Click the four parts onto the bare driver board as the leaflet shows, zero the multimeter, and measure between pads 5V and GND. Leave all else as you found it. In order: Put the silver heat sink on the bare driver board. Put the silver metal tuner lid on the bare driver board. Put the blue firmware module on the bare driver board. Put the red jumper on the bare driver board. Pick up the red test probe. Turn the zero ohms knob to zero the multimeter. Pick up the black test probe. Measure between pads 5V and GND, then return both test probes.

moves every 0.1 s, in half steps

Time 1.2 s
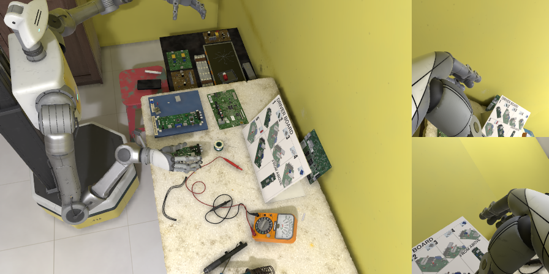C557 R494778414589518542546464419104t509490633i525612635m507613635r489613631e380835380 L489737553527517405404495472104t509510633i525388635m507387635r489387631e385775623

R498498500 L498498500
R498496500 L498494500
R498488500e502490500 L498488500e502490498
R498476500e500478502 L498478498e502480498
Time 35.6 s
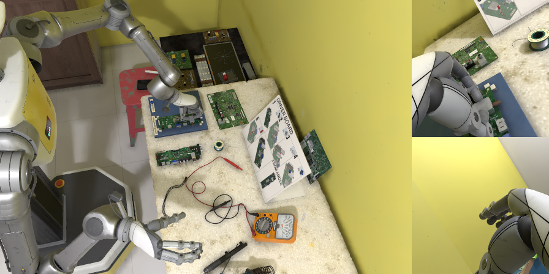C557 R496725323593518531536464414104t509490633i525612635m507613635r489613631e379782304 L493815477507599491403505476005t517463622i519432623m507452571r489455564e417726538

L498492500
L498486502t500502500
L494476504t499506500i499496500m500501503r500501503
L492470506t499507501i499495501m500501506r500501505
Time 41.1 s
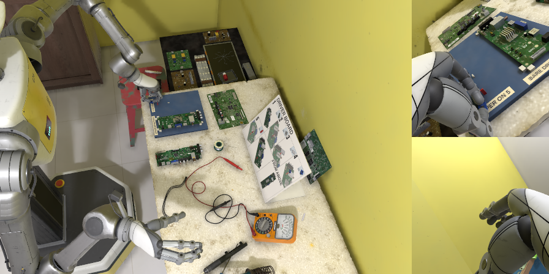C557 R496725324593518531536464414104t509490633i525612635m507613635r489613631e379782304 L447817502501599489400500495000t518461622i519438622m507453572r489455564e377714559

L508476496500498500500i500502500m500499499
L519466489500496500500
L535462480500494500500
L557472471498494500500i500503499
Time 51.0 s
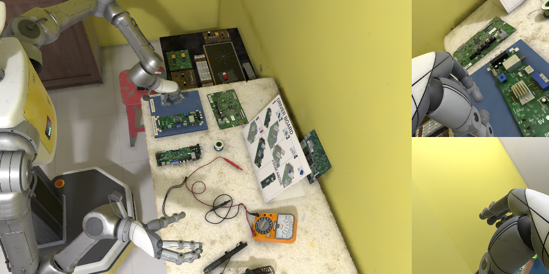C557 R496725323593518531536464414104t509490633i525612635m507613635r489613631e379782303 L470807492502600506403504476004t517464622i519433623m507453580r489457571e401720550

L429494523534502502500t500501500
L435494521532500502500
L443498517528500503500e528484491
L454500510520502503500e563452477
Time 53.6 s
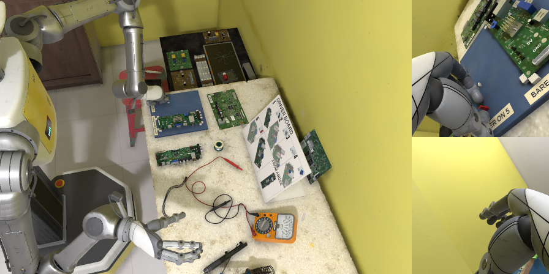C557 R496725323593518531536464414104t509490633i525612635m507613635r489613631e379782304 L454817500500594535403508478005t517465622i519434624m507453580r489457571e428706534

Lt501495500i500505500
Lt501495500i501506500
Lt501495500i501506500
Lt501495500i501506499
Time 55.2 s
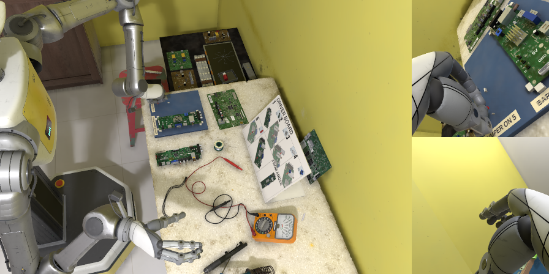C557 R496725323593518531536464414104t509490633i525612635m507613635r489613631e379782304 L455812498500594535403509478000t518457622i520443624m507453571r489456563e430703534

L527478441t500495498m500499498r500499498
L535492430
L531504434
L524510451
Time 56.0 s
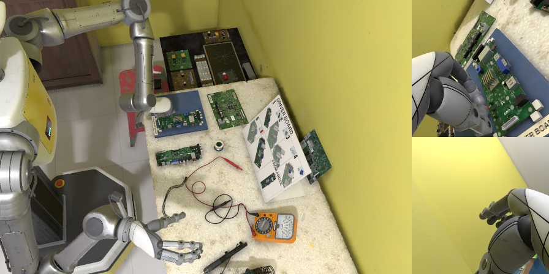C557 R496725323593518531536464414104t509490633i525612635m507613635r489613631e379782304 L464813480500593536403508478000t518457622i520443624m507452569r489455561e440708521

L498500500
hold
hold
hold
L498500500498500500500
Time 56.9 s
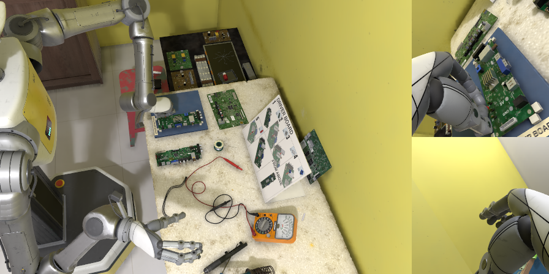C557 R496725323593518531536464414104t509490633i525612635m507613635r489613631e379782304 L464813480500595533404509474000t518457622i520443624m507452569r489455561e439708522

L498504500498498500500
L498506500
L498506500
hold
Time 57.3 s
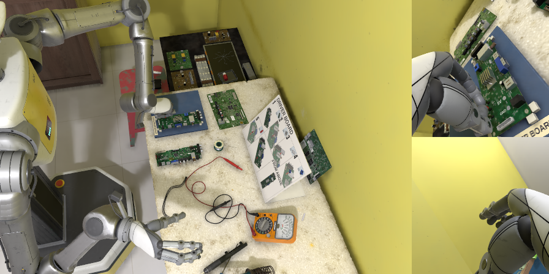C557 R496725323593518531536464414104t509490633i525612635m507613635r489613631e379782304 L464814480499595532404508473000t518457622i520443624m507452569r489455561e439709522

L498502502
hold
hold
hold
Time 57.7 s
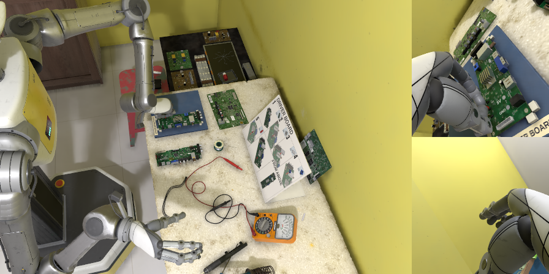C557 R496725323593518531536464414104t509490633i525612635m507613635r489613631e379782304 L464815481499595532404508474000t518457622i520443624m507452569r489455561e439710522

Lt500497499i501503499
Lt500499500i500501500
Lt500501500i500499500
hold
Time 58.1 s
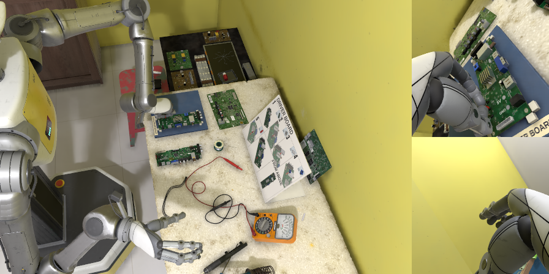C557 R496725323593518531536464414104t509490633i525612635m507613635r489613631e379782304 L464815480499595532404508474000t518458622i520442624m507452569r489455561e439710522

Lt500501499i500499499
Lt500501500
Lt499504500i499496500
hold
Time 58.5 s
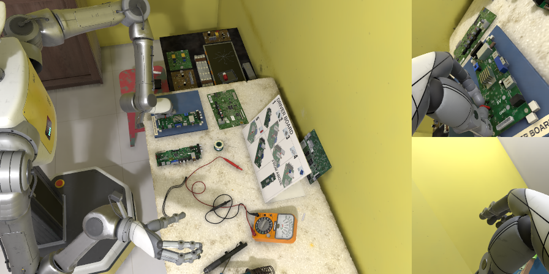C557 R496725323593518531536464414104t509490633i525612635m507613635r489613631e379782304 L464815480499595532404508474000t518461622i519439624m507452569r489455561e439710522

Lm500501504r500501503
Li500498500m500500506r500501506
Li500499500m499501508r500501506
L500496500r500501506
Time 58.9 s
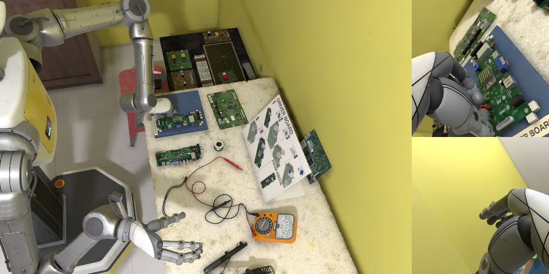C557 R496725323593518531536464414104t509490633i525612635m507613635r489613631e379782304 L464815480499595532404508474001t518462622i519436624m507453577r489456568e439710522

L500494500m500501504
L498490500m500500502
L498486500m500499502r500500501
L498486500
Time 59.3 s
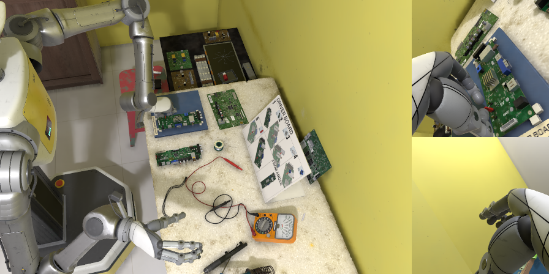C557 R496725323593518531536464414104t509490633i525612635m507613635r489613631e379782304 L464812480500595532404509474001t518462622i519436624m507453579r489457571e439708522

L498490500
L498494500
hold
hold
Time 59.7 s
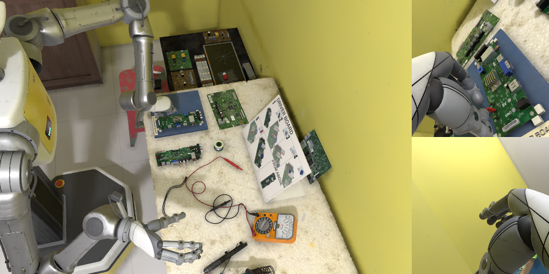C557 R496725323593518531536464414104t509490633i525612635m507613635r489613631e379782304 L464812480500595532404508474002t518462622i519436624m507453580r489457571e439707522

L498498502498496498500i500501499
L498498502494490498500t500496501i500505500
L498498502488484497500t501496500
L498498502484480495500t501495500i501505500
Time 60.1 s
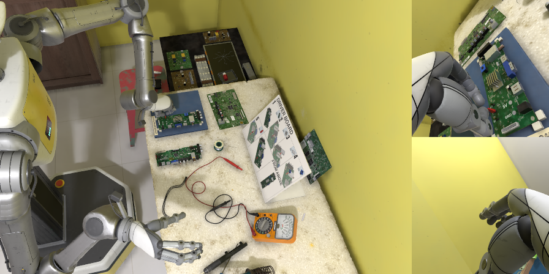C557 R496725323593518531536464414104t509490633i525612635m507613635r489613631e379782304 L464811480499597526407508464000t518459623i519440624m507453580r489457571e437708524

L498498500480476495500t501494500i501506500
L498498502478472495500t500497499i500503498
L498498502478472495500t501494498i501506497m500500497r500500497
L498498502480474495500t501496499i501504498
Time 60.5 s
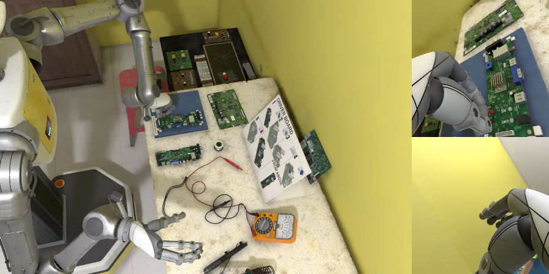C557 R496725323593518531536464414104t509490633i525612635m507613635r489613631e379782304 L464811480499600510417505445000t519455622i520443623m507453578r489457569e433710529

L498502500482478495500m500500496r500500497
L498504500486482497500m500500497r500499497
L496508500490488498500m500500497
L496512500496494498500
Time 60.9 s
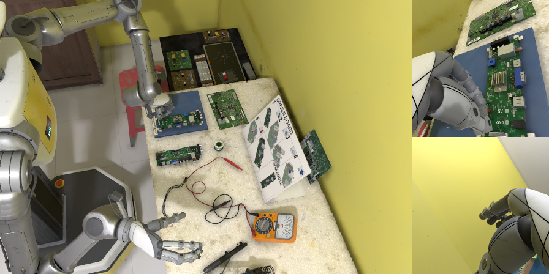C557 R496725323593518531536464414104t509490633i525612635m507613635r489613631e379782304 L464813479501600500424501435000t519455623i520443624m507453574r489456566e430712532

L498512500
L496514500t501495498i501505498m500500499r500500499
Lm500500498r500499498
Li500505498m500500497r500499497
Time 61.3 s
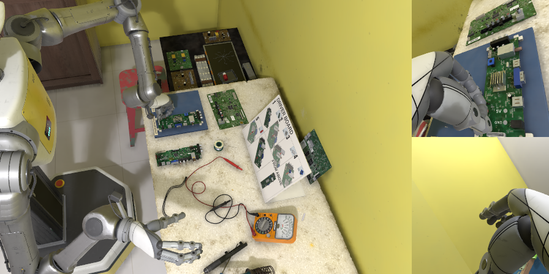C557 R496725323593518531536464414104t509490633i525612635m507613635r489613631e379782304 L464813479502600500424501435000t519455622i521444623m507453572r489455564e430713532

L496502502m500499497
L494490504
L490476506
L484462507r500500499
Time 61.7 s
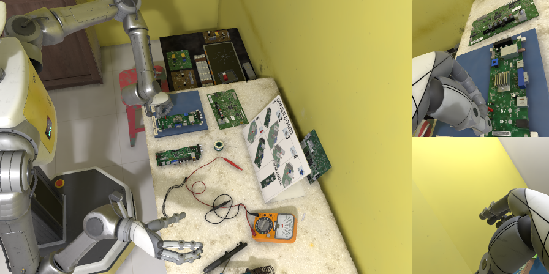C557 R496725323593518531536464414104t509490633i525612635m507613635r489613631e379782304 L463810480501600500424501435000t519455622i520444623m507452570r489455563e429712533

L484464507500500500500
L488476505
L494488504
hold
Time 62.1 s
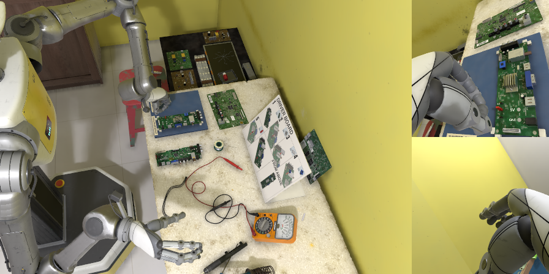C557 R496725323593518531536464414104t509490633i525612635m507613635r489613631e379782304 L461806481501600500424501435000t519455622i520444623m507452570r489455562e428708535

L498498500
Lt500497499i500503499m500500501r500500501
Li501503499m500501502r500500502
Ri499500500m500493500r500498500 Lm500501502r500500502
Ri496500500m499472494r499479500 Lm500500502r500501502
Ri493500500m499447474r499445485
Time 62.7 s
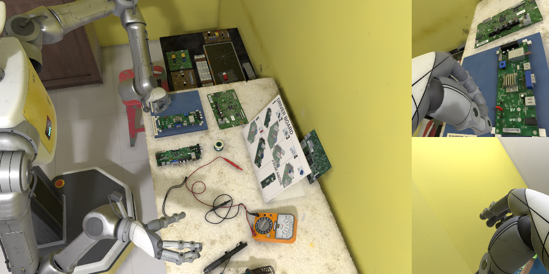C557 R496725323593518531536464414100t509490633i523612635m506600634r488606632e379782304 L461806481501600500424501435000t519455622i520443624m507453572r489455564e428708535

Ri493500499m500446451r500438458 Lm500500501
Rm501469459r501459444 Lt500498499i500503499r500500501
Ri498502499r502487459
Rm501498492r501499482 Li500502498
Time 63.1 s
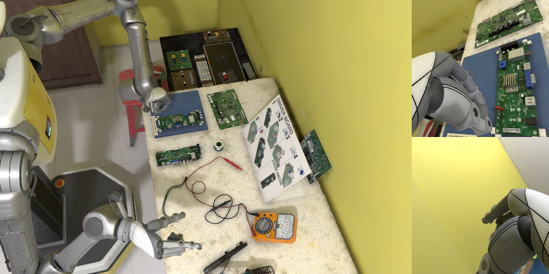C557 R496725323593518531536464414072t509490633i517608635m507548586r489543576e379782304 L461806481501600500424501435000t519456622i520443624m507453573r489456565e428708535

Rm500499494
R500500502t501504501i499500500 L500498498m500500501
R508508504496500502500t501507501i500496500 L510496492498498498500t500502500i500498500m500500502r500500501
R520522509492498508500t501509500i500493500 L525494481496496496500t498510500i499490500m500501504r500501504
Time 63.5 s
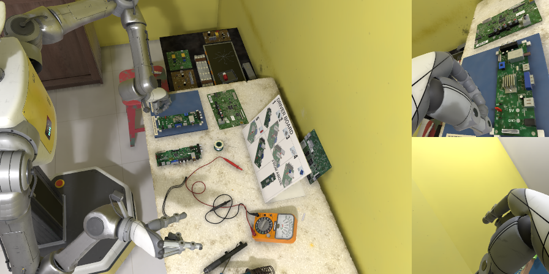C557 R497726324593519531536463414067t509494634i516607636m507547580r489543572e379782304 L462805480501600500424501435000t519456622i520442623m507453574r489455566e428708534

R539540514487498515500t501510500i500491500 L544494466492496492500t498514500i499486500m500501504r500501505
R555556521479498519500t502510500i500491500e543490482 L562494453489494488500i498488500m500501504r500501504
R565566525477496523500t502510500i500490500e553488477 L573498442489492486500m499499503
R567570525477496523500t502510500i500490500e559488483 L579502438487492487500i499499500r500500501
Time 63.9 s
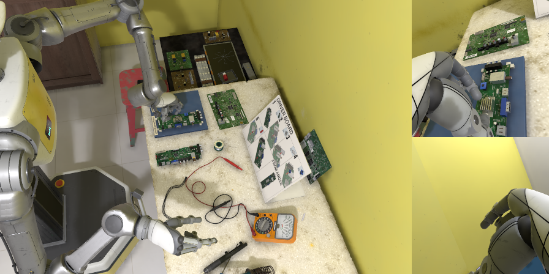C557 R508738328589536529543457421048t511507634i516595636m507547580r489543572e388780301 L475805471509599493428502431013t516470622i518428623m507454579r489457571e434711528

R569570527475496523500t502510500i500490500e563488487 L579506438487492487500
R569570529473496525500t502510500i500490500e568486493 L579510440487492485500m500500501
R567570529475496525500t501510500i500489500e572486499 L579512440487492485500
R567570529475496525500t501508500i500489500e572486503 L577510440485492485500
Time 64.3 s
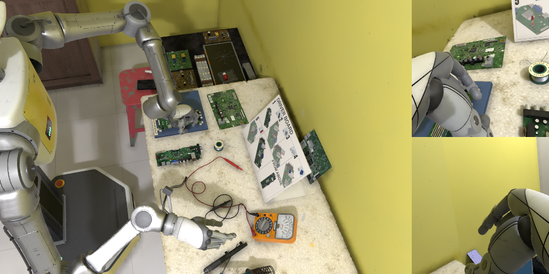C557 R524755334580555522553451431028t513519634i516581636m507547580r489543572e402778300 L494807457519597485432502426013t516470622i518428623m506453580r489457571e440717517

R569572529475496525500t501507500i500494500e576486508 L577510438485492485500
R569572529475496525500t501507500i500494500e577486516 L579512440487492485500
R569570529475496525500t500501500i501494499r500500499e577486522 L579512440487490485500t500499500
R570570531475496525500t501513497i503481495m500500498r500500497e579484528 L577510440487490485500
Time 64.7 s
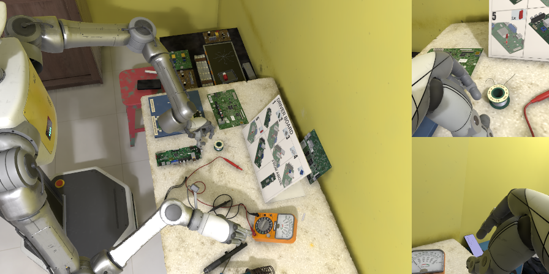C557 R539772340568572512564450442016t515527634i517573636m507547580r489543572e417775303 L513810443530593478438501422013t516470622i518428623m506453580r489457571e445724503

R570572531475496525500t500501500i499499500m500501500r500500499e580482536 L573510442487492485500
R570570531475496523500t499500500i499502501m500500501r500500501e578482542 L568510449489494484500e522506423
R568566531475496523500t500511498i500492498m500500499r500500499e578482548 L550506462491494488500e523486429
R561562527479498521500t500500501i499503501m500500501r500500501e573480553 L531502474494496492500e518484449
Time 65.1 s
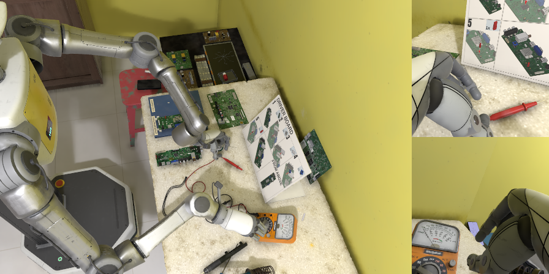C557 R554789346554584498574452453007t516533633i517565634m507547580r489543571e434772312 L528812432539588473442500418013t516469622i518428623m506453580r489457571e450726487

R545546522485498517500i499506501m500500501 L514500489
R527526517488498511500m500500501
R510510510
R502500502
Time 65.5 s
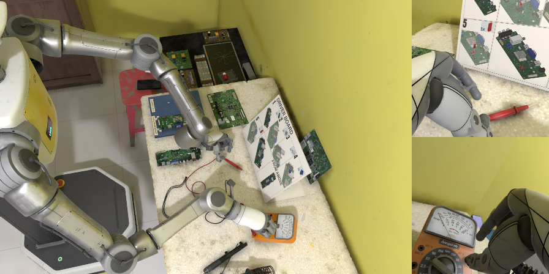C557 R561797349547588490578454458012t515531634i516570635m507547581r489543571e441769319 L530812430541587472443500418013t516469622i518428623m506453580r489457571e451725484

R498498500
hold
L498498502
hold
L498496502
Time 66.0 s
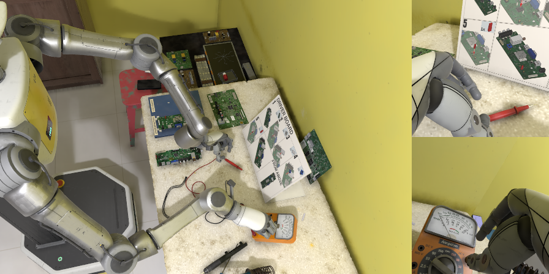C557 R561797349547588491578454458012t515530635i516571635m507547580r489543571e441769319 L530812431541587472443500418013t516469622i518428623m506453580r489457571e451725484

R496496502 L498496504
hold
hold
hold
L504504496
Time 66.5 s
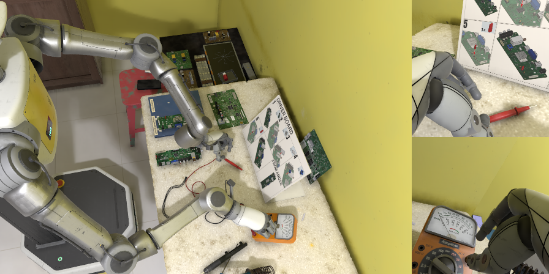C557 R561797349547588491578454458012t515530635i516571635m507547580r489543571e441769319 L530812431541587472443500418013t516469622i518428623m506453580r489457571e451725485

L510510490
L519518481500502498500
L525526477498504498500
L519528481
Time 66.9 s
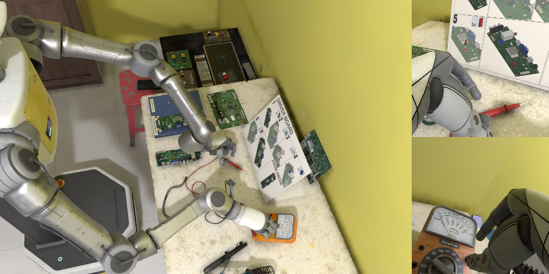C557 R561797349547588491578454458012t515530635i516571635m507547580r489543571e441769319 L534817427540587471441500419013t516469622i518428623m506453580r489457571e451728478

L512526489500502498500
L504518496
L500510500
L498504502
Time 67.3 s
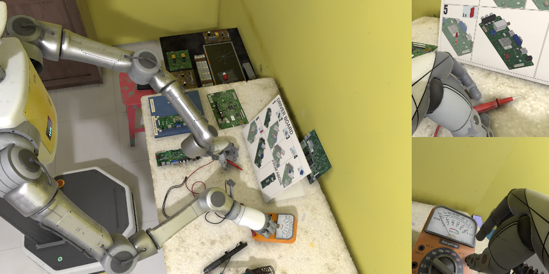C557 R561797349547588491578454458012t515530635i516571635m507547580r489543571e441769319 L536821425541586470441500419013t516469622i518428623m506453580r489457571e450731473

hold
hold
Lt500499500
Lt501495500i501504500
hold
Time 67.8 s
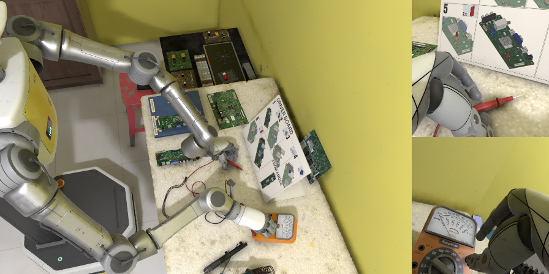C557 R561797349547588491578454458012t515530635i516571635m507547580r489543571e441769319 L536822425541586470441500419009t517466622i518430624m506453580r489457571e450732473

Lt501495500i501504500
Lt501495500i500504500
Lt501495500i500504500
Lt501495500i500504500
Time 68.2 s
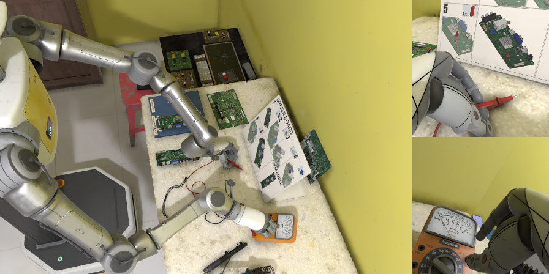C557 R561797349547588491578454458012t515530635i516571635m507547580r489543571e441769319 L536822425541586470441500419000t518460622i519434624m506453580r489457571e450732473

Lt501495500i500504500
Lt501495500i501504500
Lt500498499i500503498
Lt500494497i501507496m500500497r500500497
